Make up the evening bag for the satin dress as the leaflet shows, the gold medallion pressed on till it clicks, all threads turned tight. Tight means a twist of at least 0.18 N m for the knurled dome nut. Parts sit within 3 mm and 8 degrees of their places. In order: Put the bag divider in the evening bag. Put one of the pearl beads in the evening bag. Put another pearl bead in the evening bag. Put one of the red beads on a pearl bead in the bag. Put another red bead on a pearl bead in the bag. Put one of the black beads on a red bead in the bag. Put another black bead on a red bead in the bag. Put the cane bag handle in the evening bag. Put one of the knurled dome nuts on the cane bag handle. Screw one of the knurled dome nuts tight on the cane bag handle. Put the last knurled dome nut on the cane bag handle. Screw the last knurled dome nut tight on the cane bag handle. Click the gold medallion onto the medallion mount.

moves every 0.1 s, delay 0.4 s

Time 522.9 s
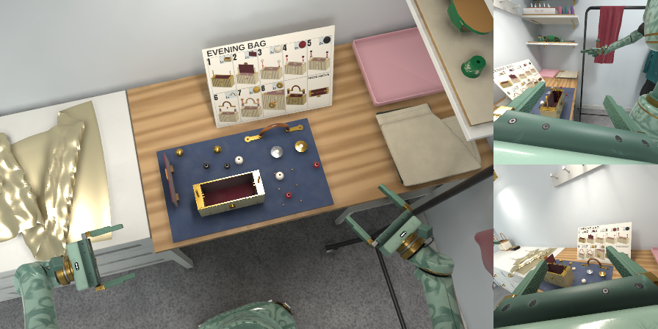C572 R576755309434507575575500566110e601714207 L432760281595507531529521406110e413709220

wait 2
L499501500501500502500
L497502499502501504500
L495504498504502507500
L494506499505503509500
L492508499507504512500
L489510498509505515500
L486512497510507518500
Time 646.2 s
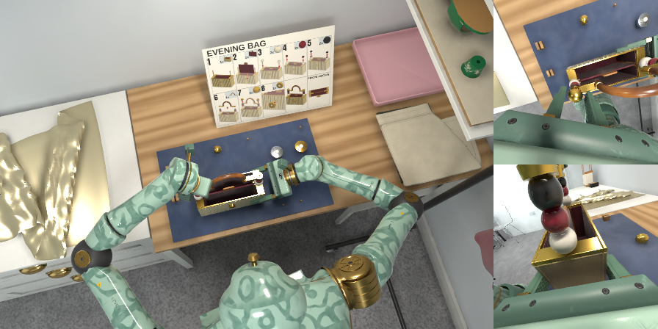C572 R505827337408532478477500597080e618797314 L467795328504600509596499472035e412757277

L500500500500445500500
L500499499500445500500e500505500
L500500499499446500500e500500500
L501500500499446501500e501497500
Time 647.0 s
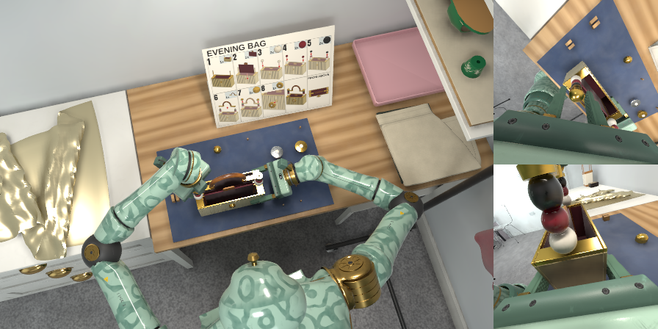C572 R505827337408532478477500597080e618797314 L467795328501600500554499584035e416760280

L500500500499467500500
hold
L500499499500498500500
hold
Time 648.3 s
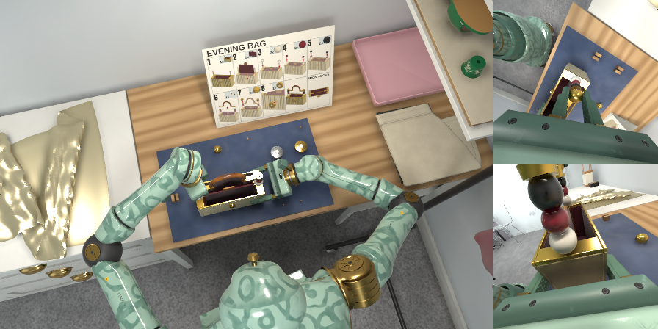C572 R505827337408532478477500597080e618797314 L467795328501600500450501587025e417761280

L501500499500512500500
L501500499500517500500
L501500500500519500500
L501500500500519500500
L501500500500519500500
L501500499500519500500
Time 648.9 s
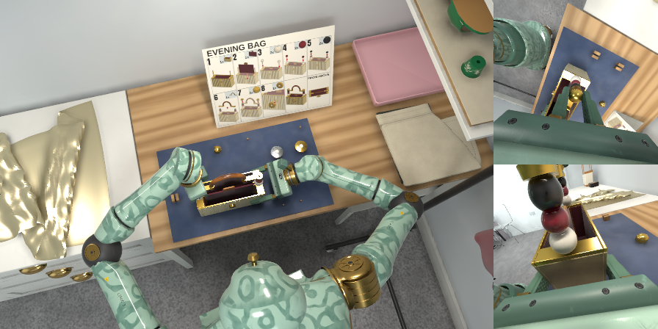C572 R505827337408532478477500597080e618797314 L467795328501600500460500591025e416760280

R500499499 L501500499501519500500
L501500499500519500500
L501500500500519500500
L501500500500519499500
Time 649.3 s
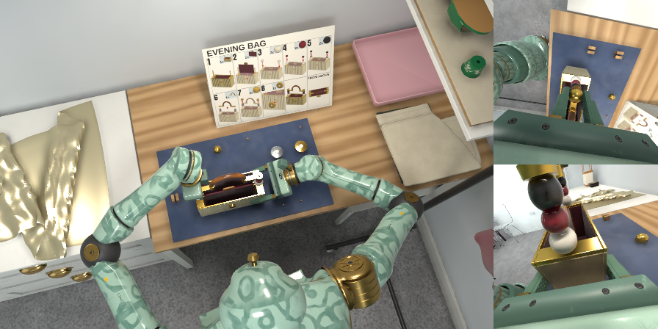C572 R505827337408532478477500597080e618797314 L467795328501600500489500599025e416757280

L501500499501518499500
L501500499501527500500
L501500499501541500500
L500500500500552499500
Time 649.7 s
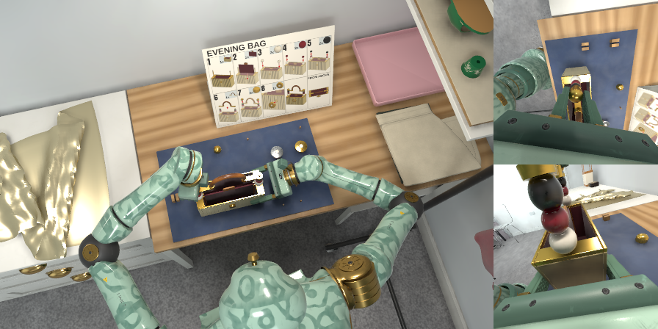C572 R505827336408532478477500597080e618797314 L467795328500600499513501599025e416756279

L500500500500556499500
L500500499501556499500
L500500499501557499500
L500500499501557499500
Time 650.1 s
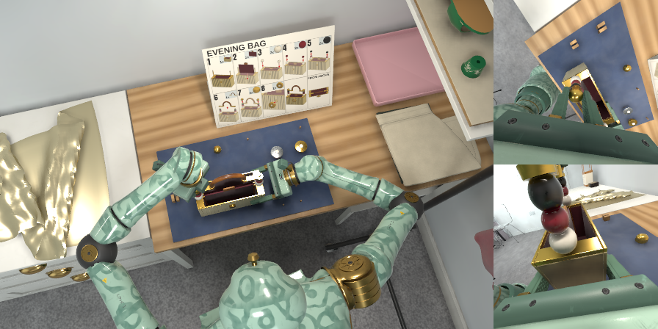C572 R505827336408532478477499597080e618797314 L467795328500600500557500582025e416753279

L500500499501556499500
L500500499501556499500
L500500499501556499500e500496499
L500500499500556499500
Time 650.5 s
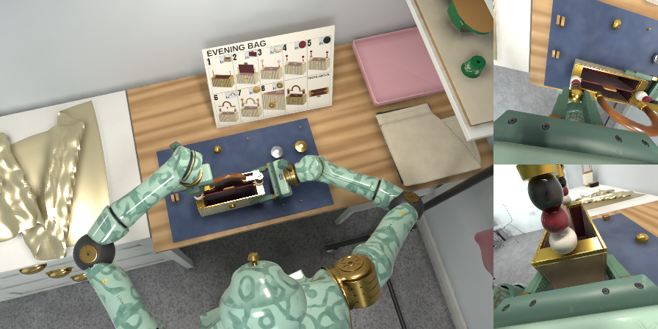C572 R505827336408532479477499597080e618796314 L467795328501600499599500514025e416748278

L499500499500556499500
L499500499500556500500
L499500499501556500500
L499500499501556499500
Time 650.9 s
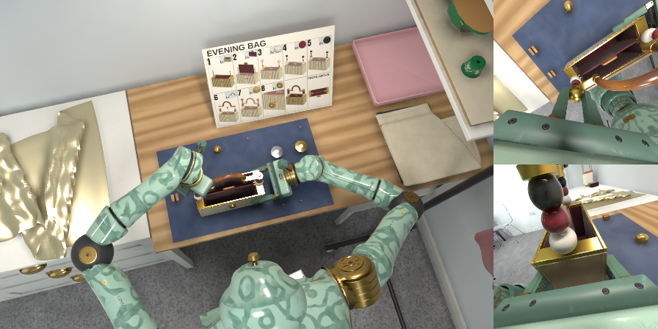C572 R505827336408532478477500597080e618796314 L467795328501600500578500438025e416745277

L499500500500556499500
L499500500500556500500
L499500500501557500500
L499500500501557500500
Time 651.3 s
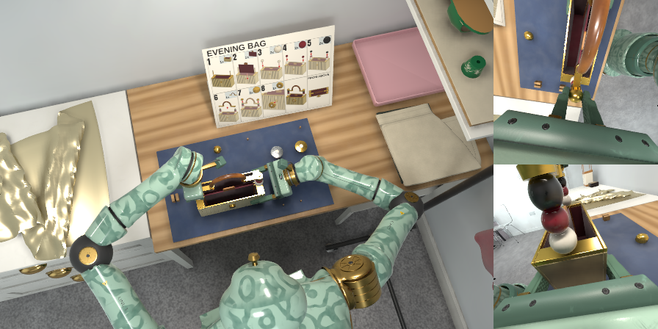C572 R505827336408532478477500597080e618796314 L467795328501600500508500400025e416742276

L499500500501556500500
L499500500501556500500
L500500500501557499500
L500500500501544499500
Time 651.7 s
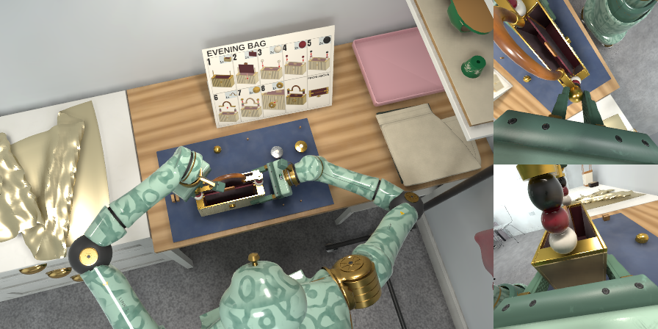C572 R505827336408532479477500597080e618796314 L467795327501600499433500425025e417739276

L500500500501522500500
hold
hold
L500500500500500500510
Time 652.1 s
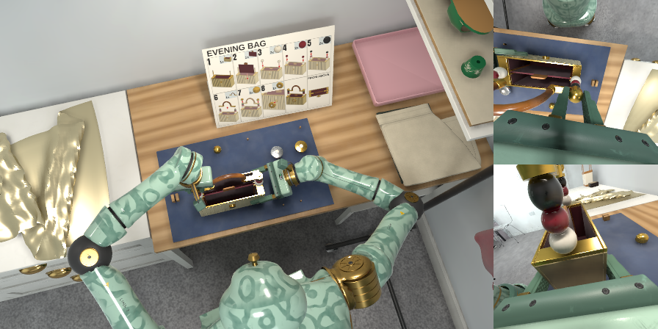C572 R505827336408532479477500597080e618796314 L467795327501600500400501496025e418737275

hold
hold
hold
L500499499500496500500
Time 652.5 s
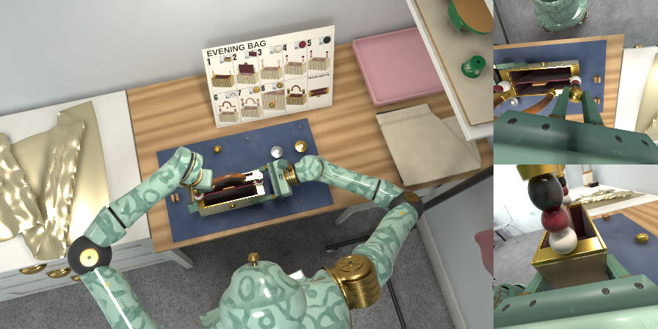C572 R505827336408532479477500597080e618796314 L467795327500600500400500507027e418736275

L500499500500477500500e498504501
L500499500500456500500
L500500499500444500500
L500499499500442500500
L500500499499442500500
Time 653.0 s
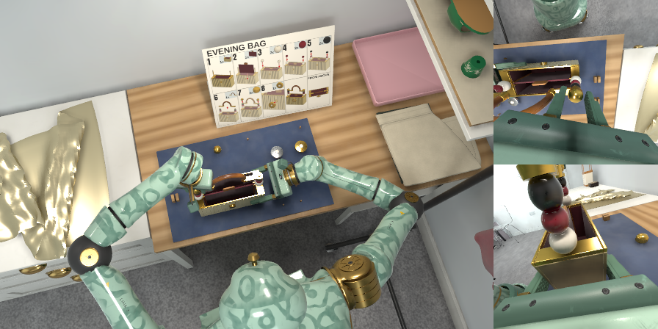C572 R505827336408532478477500597080e618796314 L467795328500600500400500505035e418736275

L500500499499442500500
L500499500500442501500e498507501
L500499499500442501500
L500500499500442500500
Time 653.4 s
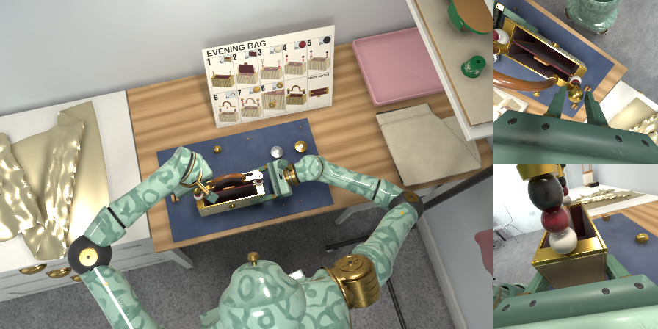C572 R505827336408532478477500597080e618797314 L467795328501600500422501438035e417738275

L500500499500443500500
L500499499499443500500
L501499500499442500500
L501500499500442501500e500509503
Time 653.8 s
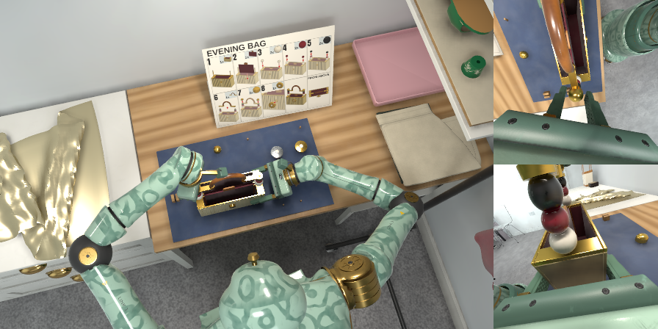C572 R505827336408532479477500597080e618796314 L467795328500600500494500400035e417741276

L500500499500442501500
L500499499500442501500
L500499499499442500500
L501499499499442500500
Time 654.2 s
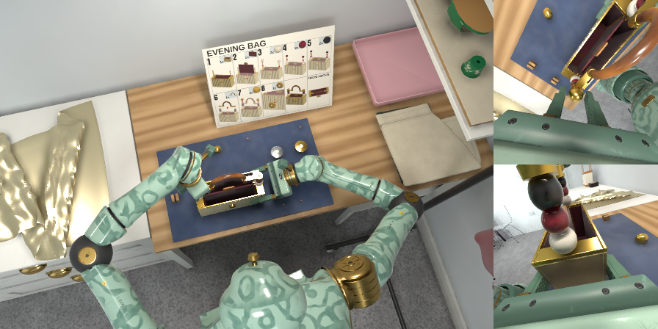C572 R505827336408532479477500597080e618796314 L467795328501600499577499436035e416745277

L500499500500442501500e500513503
L500500499500442501500
L500500499499442500500
L500500499499441500500
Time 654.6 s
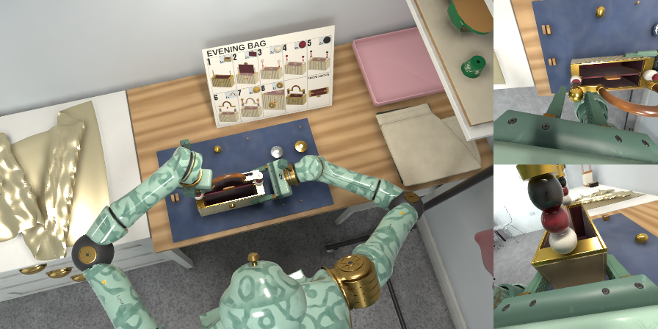C572 R505827337408532479477500597080e618796314 L467795328501600500600499503035e416747277

L501500499499442501500
L501499499500442501500
L500499500500443501500
L500499500499442500500
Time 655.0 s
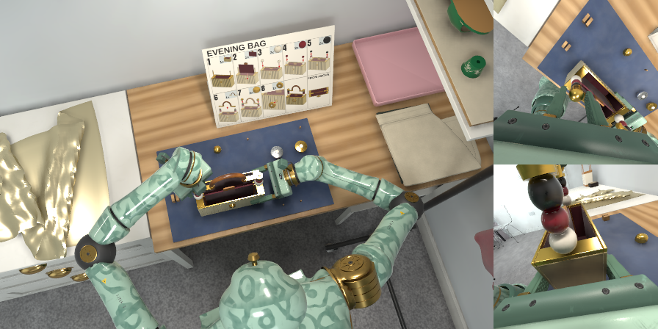C572 R505827337408532479477500597080e618796314 L467795328501600500564499576035e415752278

L500500499499442500500
L500500499499442501500
L501499499500447501500
L501499499500466500500
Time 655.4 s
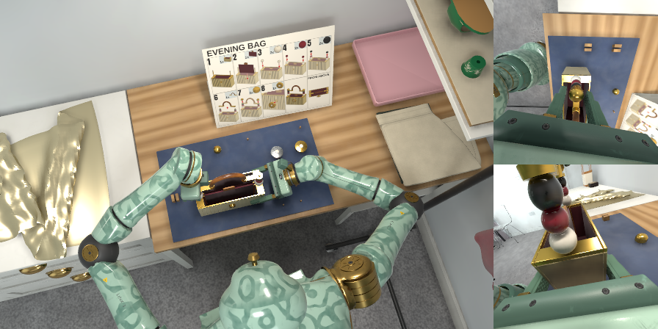C572 R505827337408532479477500597080e618796314 L467795328501600500486500599035e416756279

L500500499500487500500
hold
hold
L500499499500500500482
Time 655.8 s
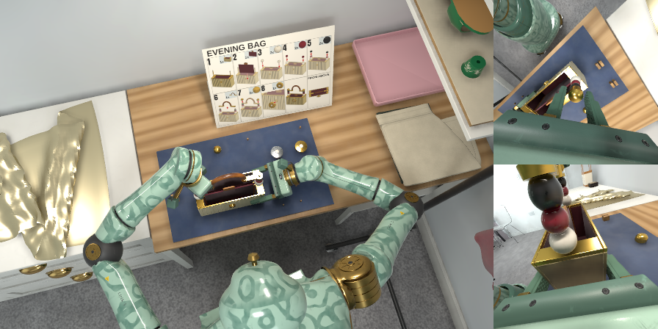C572 R505827337408532479478500597080e618796314 L467795328501600500418501557035e417761280

hold
hold
hold
L500499500500504500500
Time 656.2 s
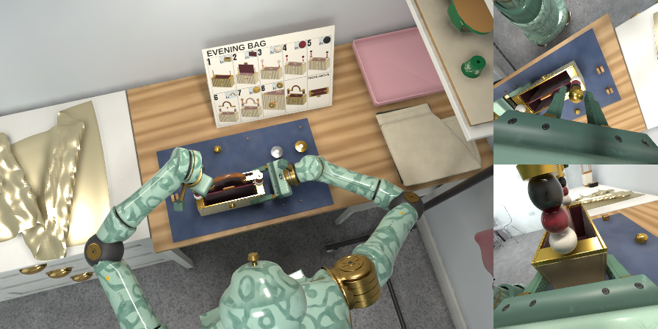C572 R505827337408532479478500597080e618796314 L467795328501600500412501547035e417762280

L500499500500524500500
L500499499501545500500
L501499499501555499500
L501499499501557499500
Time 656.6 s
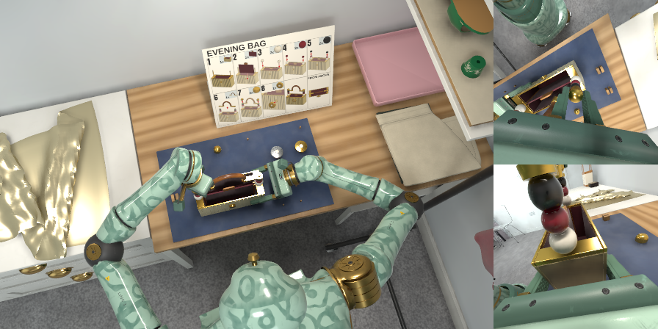C572 R505827336408532479477500597080e618796314 L467795328501600500412501547025e417762280

L500499499500557500500
L500499499501559500500
L500499500501558500500
L500499500501558500500
